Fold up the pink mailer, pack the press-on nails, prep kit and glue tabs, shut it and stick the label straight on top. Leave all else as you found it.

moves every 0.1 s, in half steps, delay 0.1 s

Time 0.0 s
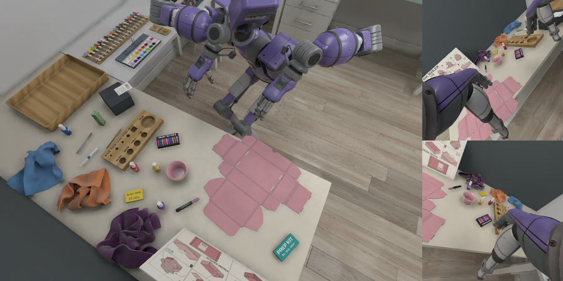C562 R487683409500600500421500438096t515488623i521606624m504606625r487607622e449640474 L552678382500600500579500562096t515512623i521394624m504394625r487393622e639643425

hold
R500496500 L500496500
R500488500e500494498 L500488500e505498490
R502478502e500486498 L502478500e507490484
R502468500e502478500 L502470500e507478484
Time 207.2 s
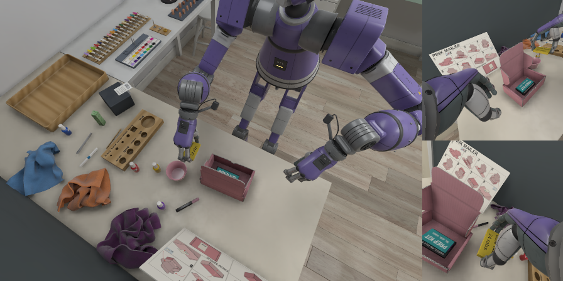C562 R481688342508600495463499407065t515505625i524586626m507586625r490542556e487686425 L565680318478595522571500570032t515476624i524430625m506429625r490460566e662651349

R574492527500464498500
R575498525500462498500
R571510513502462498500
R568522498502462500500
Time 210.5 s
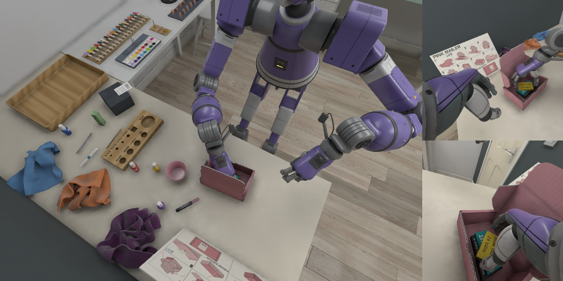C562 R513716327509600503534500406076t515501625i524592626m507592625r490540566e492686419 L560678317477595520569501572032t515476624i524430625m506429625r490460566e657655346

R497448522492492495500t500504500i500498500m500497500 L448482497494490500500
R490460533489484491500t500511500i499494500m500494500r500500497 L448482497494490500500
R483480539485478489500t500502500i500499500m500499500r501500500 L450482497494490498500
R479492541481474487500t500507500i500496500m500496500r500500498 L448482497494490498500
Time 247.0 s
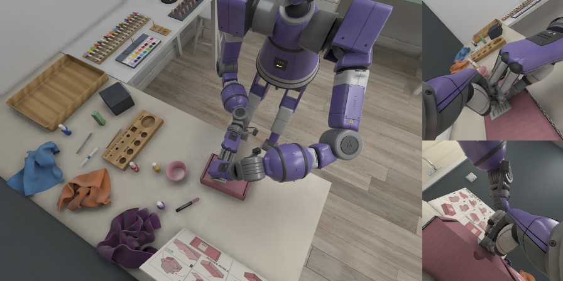C562 R510710332464561429485421440005t514537624i523557625m506557626r490540566e517698455 L505713325500600500593501464004t516461622i523443624m506442624r490460563e598662330

Lt499509502i501493502m501494503
Rt501500500 L502508500500502500500m500495502
L500508500500506500500t499507501i501494501m500495502
Rt501499500 L500510500500510498500m500495502
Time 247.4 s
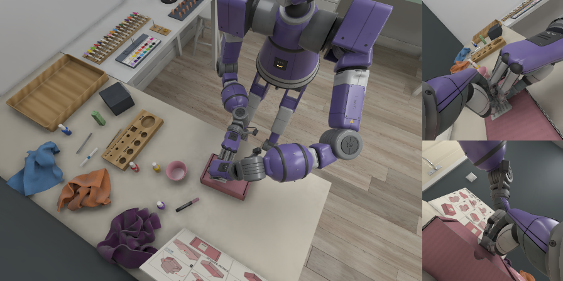C562 R510710332464561429485421440004t514538624i523557625m506557626r490540566e517698455 L505712325499600500593501463014t515467624i524438626m506439625r490460566e598662330

L500510500500510498500i500497500
L500510502500508498500
L500510502500510498500i500499500
Rt501499501 Lt499503501
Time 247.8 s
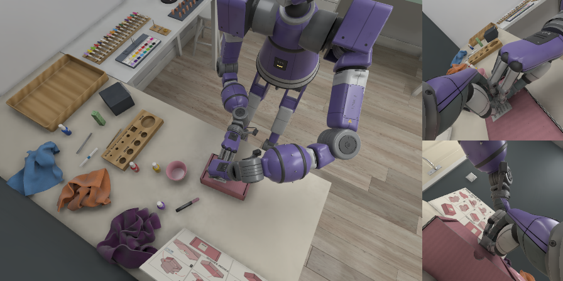C562 R510710332464561429485421440005t514537624i523557625m506557626r490540566e517698455 L505712325500600500590500457018t516470625i524435626m506439625r490460566e597661330

L502510500500504500500t498502501i500503500
Rt502498501 Lt498501501
hold
Lt498500500i500502499
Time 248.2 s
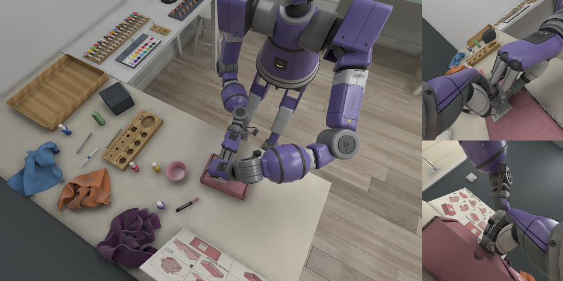C562 R510710332464561429485421440005t514537624i523557625m506557626r490540566e517698455 L505712326499600500589500454017t516470625i524438626m506438626r490460566e596661330

R500502502t502498500
R503502508 Lm500498501
R505500512t501497500 Lt497499500
R507498514
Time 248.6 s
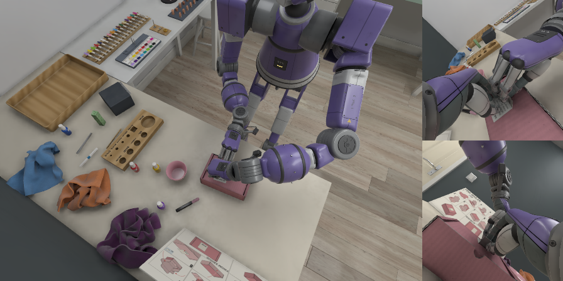C562 R510710334464561429485421440007t515535625i523557625m506557626r490540566e517698456 L505712326499600500589500454016t516470625i524439625m506438626r490460566e596661330

R507498514t501501500
R509498517t500503500 Lt497498499
R509496515 Lm500499501
Rt500503499 Lt496499499
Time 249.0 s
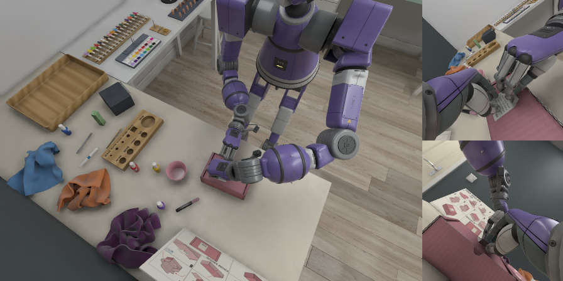C562 R511710337464561429485421440009t516533625i523557625m506557626r490540566e517698459 L505712326500600500589501454014t516468625i524439625m506438626r490460566e596661330

R502500504t500503499 Lm500499501
Rt499501500
Rt499500500 Lm500500501
Lt499500500
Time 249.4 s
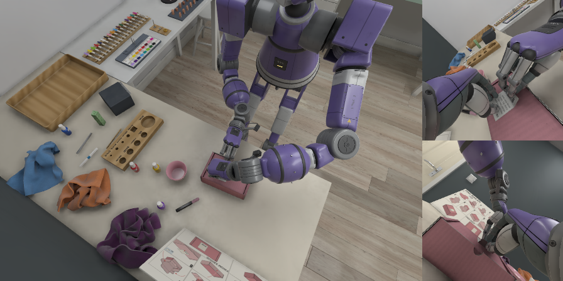C562 R512710338464561429485421440006t516536625i523557625m506557626r490540566e518698460 L504712326499600500589501454013t514467624i524439625m506438625r490460566e596661330

hold
R502498504
R505496510
R507496513 Lt500501500
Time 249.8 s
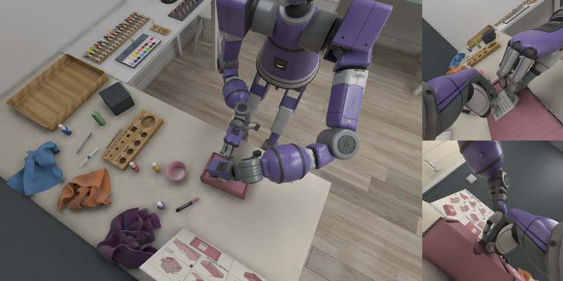C562 R512710338464561429485421440006t515536625i523557625m506557626r490540566e518698461 L504712326499600500589501454013t514467624i524439625m506438625r490460566e596661330

R505496510
R502498506
Lt501500500
hold
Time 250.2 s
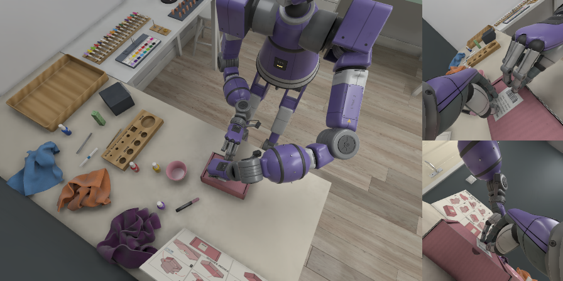C562 R513709341464561429485421440006t515536625i523557625m506557626r490540566e518697463 L504712326499600500589501454014t514468624i524439625m506439625r490460566e596661331

hold
R505486518t500497500i500503500m500503500 L510510505500488498500t501500501
R509472539t500498500 L513510513500476498500
R507468545t500495500i500506500m500505500 L519510523t502501501m500500501
R499472538t500498500i500502500m500502500 L518510529502494498500m501500500
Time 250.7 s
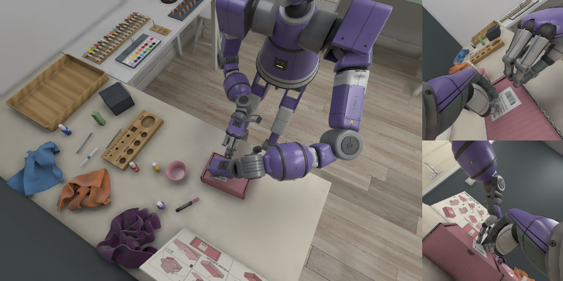C562 R515705346464561429485421440010t515534625i523560625m506560626r490540566e518696467 L506712327499600500593501463012t514466624i524439625m506439625r490460566e599662331

R490476527t500494500i500506500m500506500 L516510531
R486478523t500498500i500501500m500502500 L514508531
R485478521t500493500i500507500m500507500 L516508531t503502500
R483480519t500498500i500501500m500501500 L514508527t503502500
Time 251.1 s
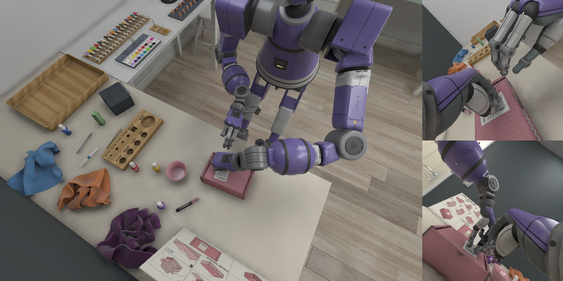C562 R513699352464561429485421440019t515530625i523564625m506564626r490540566e516694474 L508712334499600500593501464012t514467625i524439625m507439625r490460566e603664331

R483478519t500493500i500507500m500506500 L504508504m499499500
R483478519t500499500i500501500m500501500 L493506482e488492493
R481480519t500493500i500507500m500507500 L488506469t501502501
R483482519t500499500i500501500m500501500 L486506465m500498501
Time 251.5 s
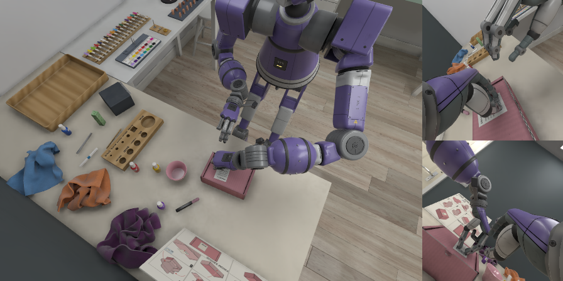C562 R509694357464561429485421440029t515525625i523569625m506569626r490540566e512691478 L508713334499600500593501464013t519467624i524439625m506440625r490460566e604664331

R483480519t500493500i500506500m500506500 L487506461t497502500
R483480519t500499500i500501500m500501500 L486506463t495502500
R481480519t500493500i500506500m500507500 L488506463t494502500
R483482517t500493500i500507500m500507500 L488504465
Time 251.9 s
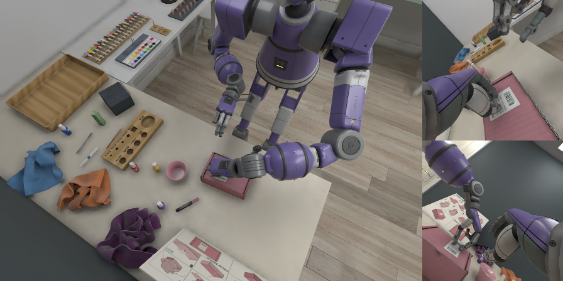C562 R505690361464561429485421440038t515520625i523574625m506574626r490540566e507688482 L505712326499600501593501464013t518467624i524439625m506439625r490460566e599662330

R491488509 L496488476t495502501
L505472488t495505501i500497501m500495502
R500500500500500500500 L518462493t499503500m500497500
R500500500 L530466494t502501499i500497500
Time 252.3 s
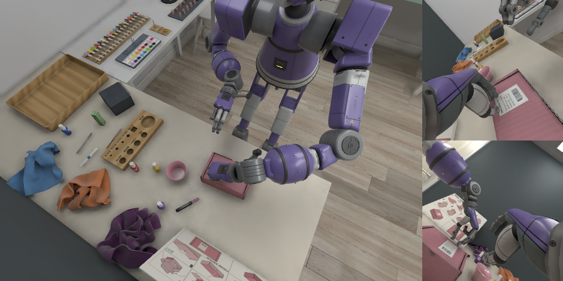C562 R503688363464561429485421440052t515514625i523580625m506580626r490540566e504686485 L505708322499600501593501464018t513470625i524438625m506436626r490460566e598660329

L538470495t502502500i500496500m500498499
L539472493t502501500i500498500m500499500
L539474493t501505500i500495500m500496500
L538476495t501502500i500498500m500498500
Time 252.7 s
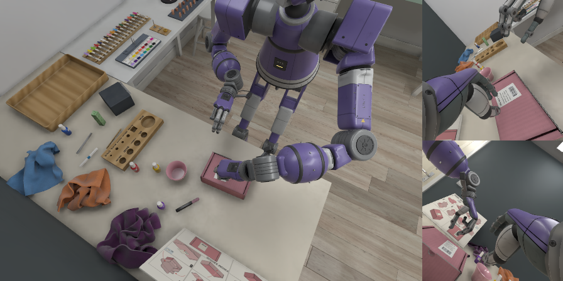C562 R503688363464561429485421440052t515513625i523580625m506581626r490540566e504686484 L513702321499600500593501464023t515472625i524434626m506434626r490460566e605658327

L540476495t500506500i500494500m500494500
L538476495t500501500i500498500m500498500
L539476493t500506500i500494500m500494500
L539474493t500502500i500499500m500499500e534480494
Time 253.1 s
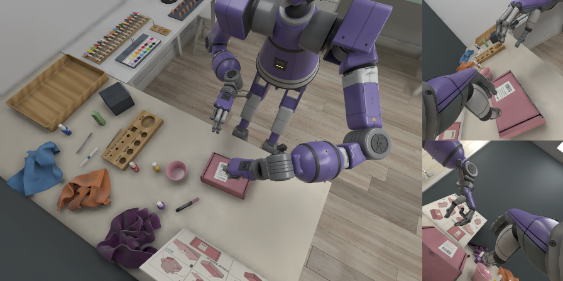C562 R503688363464561429485421440052t515513625i523580625m506581626r490540566e504686484 L522696320499600500593501464032t515476625i524430625m506429626r490460566e614655326

L538474495t500507500i500494500m500494500
L538474495t500502500i500499500m500499500
L538476495t500506500i500493500m500494500
L537478492t500505500i500494500m500495500
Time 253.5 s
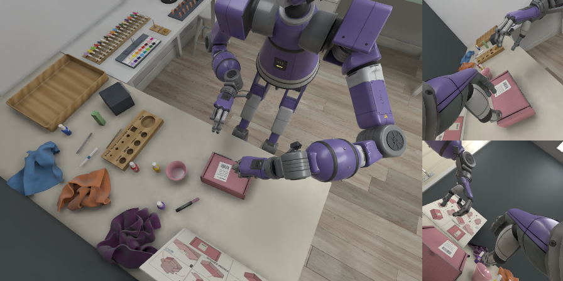C562 R503688363464561429485421440052t515513625i523580625m506581626r490540566e504686484 L531690318499600500593501464041t515481625i524425626m506425626r490460566e622652326

L520486495t500505500
L506496498
hold
hold
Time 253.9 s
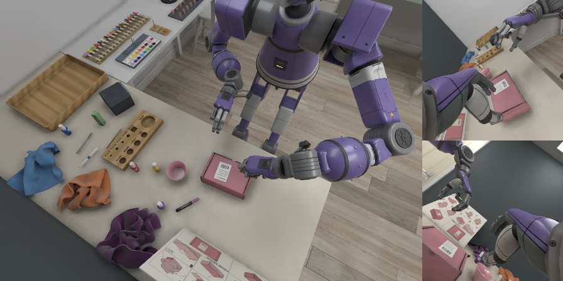C562 R503688363464561429485421440052t515513625i523580625m506581626r490540566e504686484 L534688317499600500593501464051t515486625i524420626m506420626r490460566e626650326

hold
hold
hold
hold
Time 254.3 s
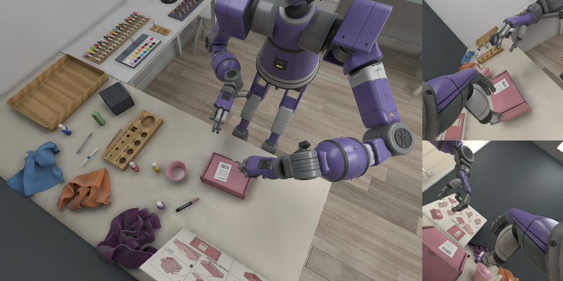C562 R503688363464561429485421440052t515513625i523580625m506581626r490540566e504686484 L534688317500600501593501464052t515486625i524420626m506420626r490460566e626650326

hold
hold
hold
hold
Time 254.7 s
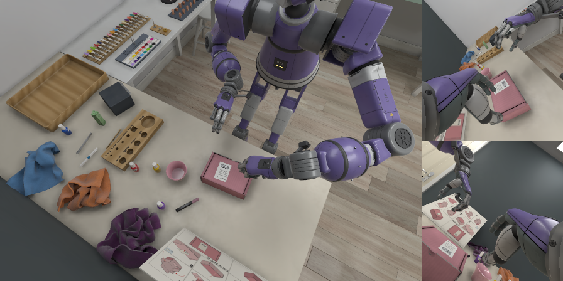C562 R503688363464561429485421440052t515513625i523580625m506581626r490540566e504686484 L534688317500600501593501464052t515486625i524420626m506420626r490460566e626650326

done
